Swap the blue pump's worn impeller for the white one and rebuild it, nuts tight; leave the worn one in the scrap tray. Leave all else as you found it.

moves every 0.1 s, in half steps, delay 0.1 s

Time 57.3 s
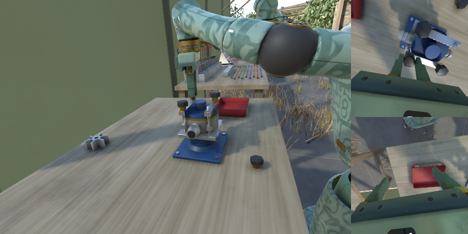C521 R594526465500600500472500404110e641493516 L509539393500600499478499403030e548507338

L500502502502600500500
L500498500502616500500e505470493
L502496500500618500500
L502496498500616502500
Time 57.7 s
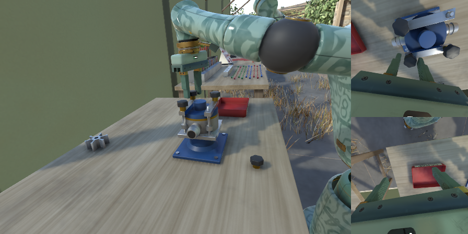C521 R594526465500600500472500404110e641493516 L509539393501600499418500442042e549506338

L502498500502616502500
L500498500502616500500
L500498500500616500500
L502498500500618502500
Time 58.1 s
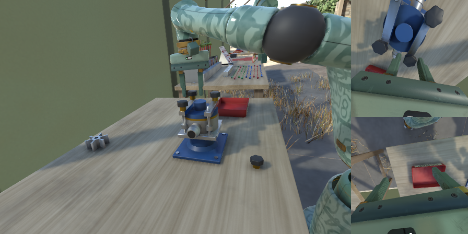C521 R594526465500600500472500404110e641493516 L509539393501600500404501527042e550502337

L502498500502618502500
L500498498500616500500
L500498498500616500500
L502498500502618502500
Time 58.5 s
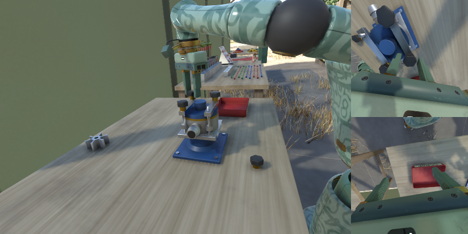C521 R594526465500600500472500404110e641493516 L509539393501600499461501592042e550498337

L502500500502618502500
L500498498500616500500
L500498500500616500500
L502498500500616502500
